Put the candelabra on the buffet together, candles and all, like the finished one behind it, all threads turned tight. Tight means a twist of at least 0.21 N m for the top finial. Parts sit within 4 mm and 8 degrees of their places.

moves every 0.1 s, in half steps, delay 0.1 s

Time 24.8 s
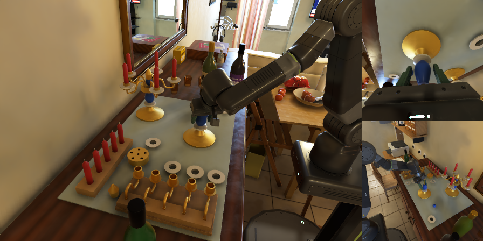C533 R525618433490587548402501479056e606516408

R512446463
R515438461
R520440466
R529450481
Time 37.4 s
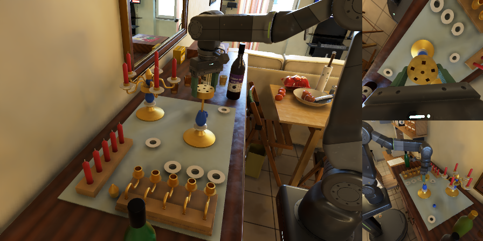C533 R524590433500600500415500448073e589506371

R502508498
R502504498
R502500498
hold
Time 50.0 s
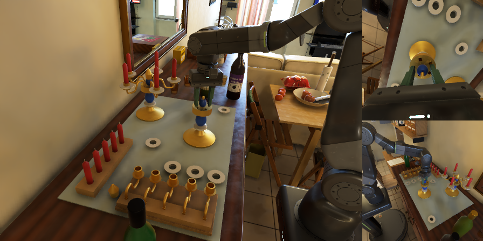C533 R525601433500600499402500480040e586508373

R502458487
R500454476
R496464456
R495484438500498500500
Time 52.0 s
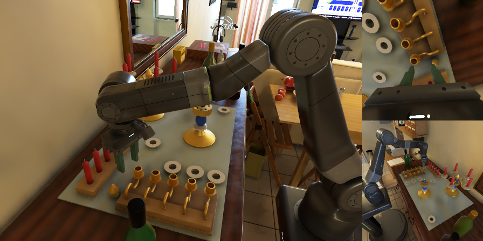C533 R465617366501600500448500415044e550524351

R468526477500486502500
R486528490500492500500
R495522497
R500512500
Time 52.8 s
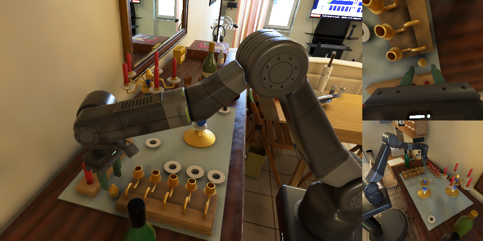C533 R456626360500600500459500409044e541531348

hold
hold
R502496502
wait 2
R502498502
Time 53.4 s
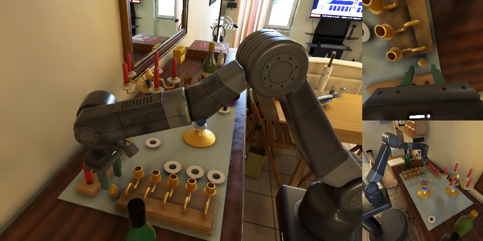C533 R456625360500600500459500409044e541531348

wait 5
R504508501
R504520501498500502500
R502536502
R502546502
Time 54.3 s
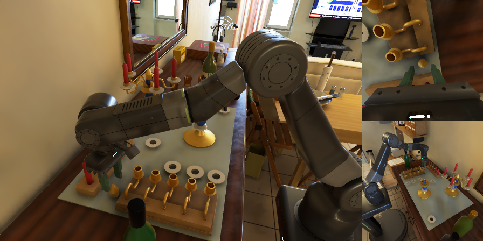C533 R457628360500600500459500409044e541532349

R502542500
R502530500
R502516500
R502510502
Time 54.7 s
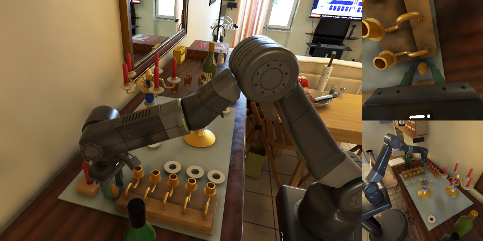C533 R456637360500600499459499409044e538534348

hold
hold
R502498500500500500481
hold
hold
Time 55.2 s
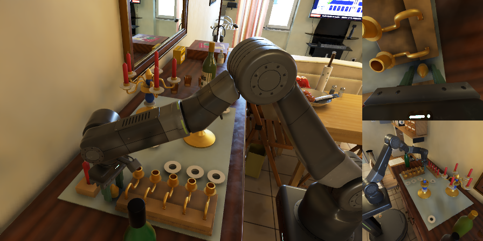C533 R456638360500600500459499409044e538535348

hold
hold
hold
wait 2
R502484502
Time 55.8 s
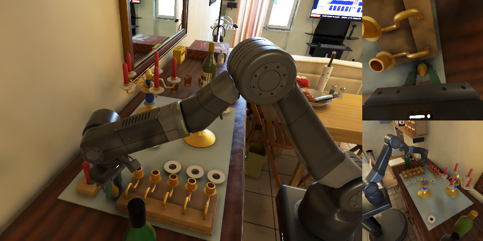C533 R456638360500600500459499409029e537535348

R504468501
R507442505
R512420512500502500500
R525404526500508500500
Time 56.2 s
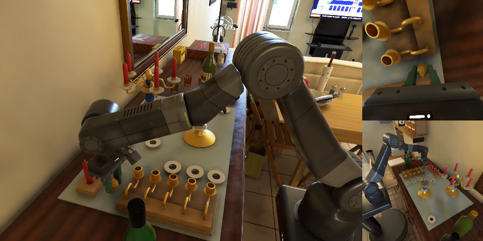C533 R457632361500600500459499409029e540532349

R540404542500512500500
R557416561500514500500
R568432573500516500500
R577446582500520500500
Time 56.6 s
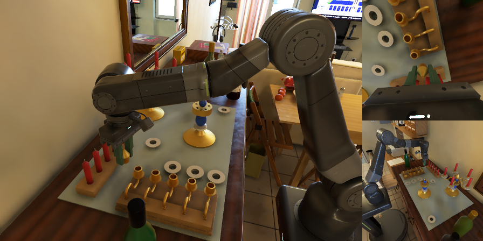C533 R467610371499600500451499413029e551523353

R580456585500522498500
R582458587500522498500
R580460587502520500500
R582460587502520500500
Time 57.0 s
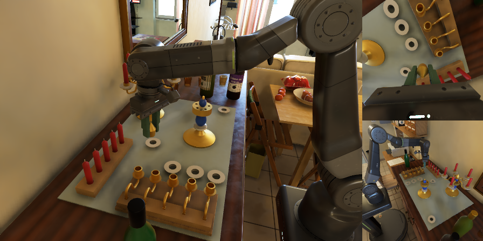C533 R484601390499600499437499422029e566514360

R582460585500522498500
R580460585500522498500
R580458587502520500500
R582458587502520500500
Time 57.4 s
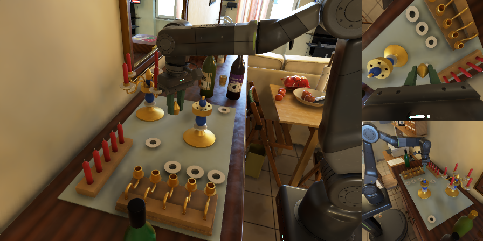C533 R501592409499600499426499433029e578509364

R582460583500522500500
R572464577500520500500
R562468566502516500500
R547476551502512498500
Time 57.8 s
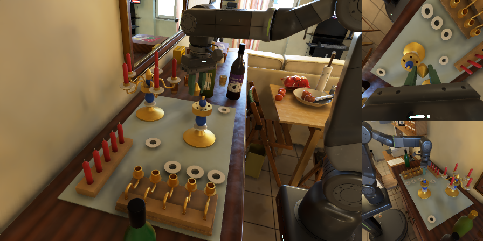C533 R518584426499600499416498445029e588506368

R534482535500508498500
R520488519500506500500
R510492508
hold
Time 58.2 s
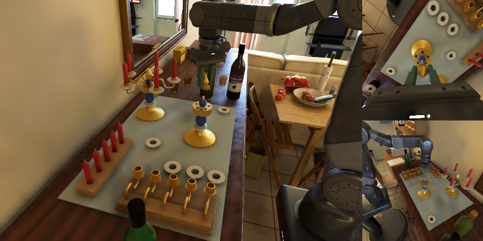C533 R524581433499600499413499450029e590506370

hold
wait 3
R501500496
R501500494
hold
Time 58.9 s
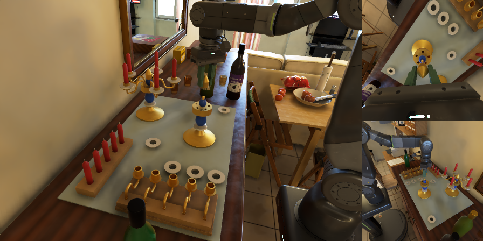C533 R525581433499600500413499450029e590506370

hold
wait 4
R502510500
R502520500
R502528500
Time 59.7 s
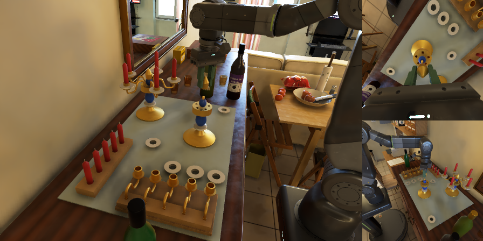C533 R524583433499600500413499450029e590506370

R504530499502500500500
R504526499
R502518498
R502512498
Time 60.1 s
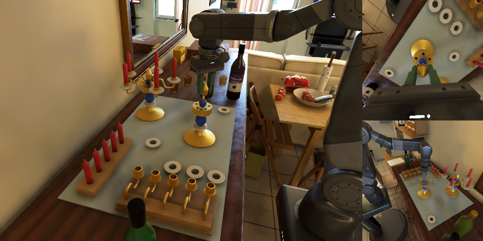C533 R525589433499600500413500450029e589506370

R502510498
R502508498
R502506498
hold
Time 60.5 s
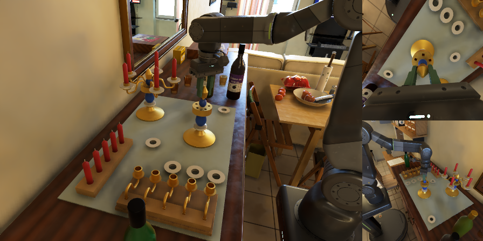C533 R525591433499600500413500450029e589506371

hold
hold
R502502500500500500492
R502504500500506498500
R502504498498536498500
